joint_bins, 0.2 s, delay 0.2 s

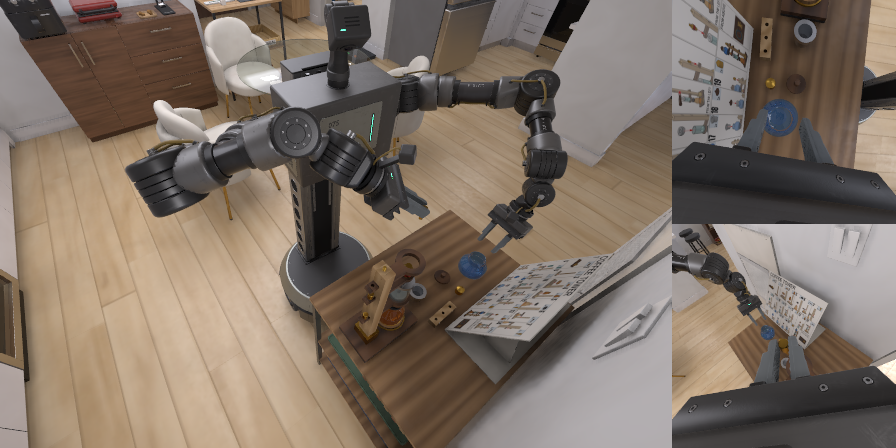R joints 120 44 -83 113 -52 14 -63, 536 -103 517, 39 71 -59, 87 -49 0, 14. L joints 108 41 -126 93 -45 28 -124, 566 260 182, -1 -42 -91, -100 3 0, 45. Torso joints 716. Base. Camera 795 -466 953, -54 34 -77, 52 86 2

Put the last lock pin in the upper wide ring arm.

129 134 110 101 126 170 76 18 129 128 128 128 128 128 128 104 127 128 128 128
